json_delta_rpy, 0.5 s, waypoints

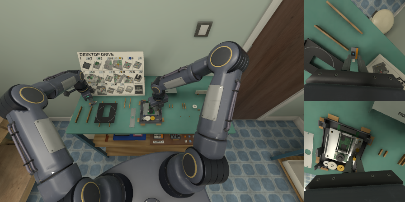R 446 -164 41, 0 -1 -100, 16 -99 1, 10. L 621 254 39, 0 1 -100, 94 34 0, 19. Base. Head -15 54. Camera 45 -18 723, 56 -15 -82, -26 -97 0

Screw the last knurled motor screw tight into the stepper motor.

{"right": {"position": {"x": -0.4, "y": -0.1, "z": 3.9}, "rotation": {"roll": 0.1, "pitch": 0.1, "yaw": -0.1}, "grip": 0.00}, "left": {"position": {"x": -0.1, "y": 0.0, "z": 0.1}}}
